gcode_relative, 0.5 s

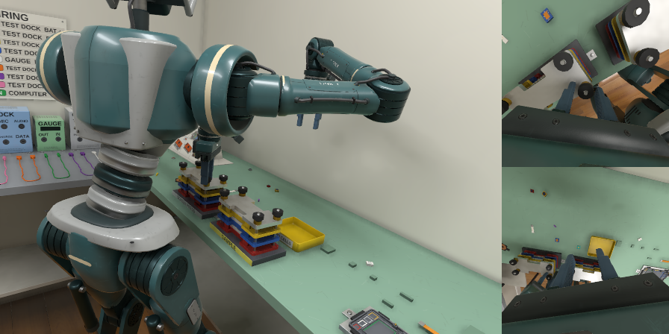R 401 -308 1132, 0 1 -100, -11 -99 -1, 40. L 251 -62 941, 0 0 -100, -97 -24 0, 36. Base. Camera -552 -512 1269, 89 35 -29, 39 -91 11

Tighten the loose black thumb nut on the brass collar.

T2 G91 G1 X0.3 Y-0.2 Z0.2 A0.0 B0.1 C56.6 S36.3
